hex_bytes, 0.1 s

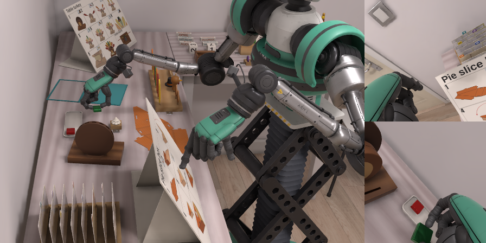R -254 897 1631, -2 100 1, -92 -2 -38, 14, tips 17 25 106, 17 65 108, 6 45 64, -10 41 58, -22 41 53. L 92 655 979, 0 100 0, 93 0 37, 72, tips 15 12 123, 16 -105 124, 6 -43 75, -10 -40 66, -21 -39 60. Base. Camera 978, 3 50 87, 100 -5 0

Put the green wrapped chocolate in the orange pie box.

84E79580C804804712FFF800800800800800800800800800800800800800800800800800800800800800417800800800800800800800800800800800800800800800800800800
